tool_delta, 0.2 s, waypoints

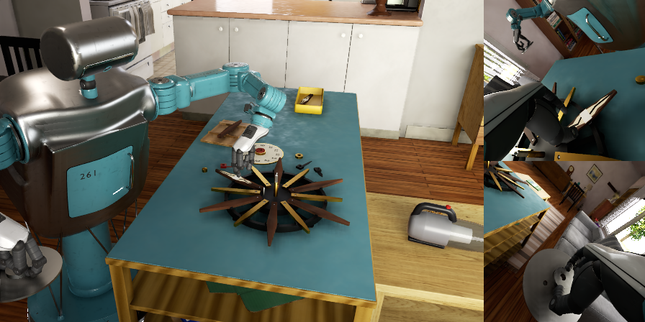R -368 492 520, 0 100 -1, 96 0 -29, 20, tips 17 22 107, 18 69 108, 6 45 62. L 12 589 1062, 0 100 1, 62 -1 79, 19, tips 15 -23 124, 16 -70 125, 6 -44 74. Base. Camera 655, 1 47 88, 100 -1 0

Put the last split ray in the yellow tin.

R500500499500500500485t501511496i501487494m500499500 L499501502500500500501t500500500i500500500m500500500 B500500500
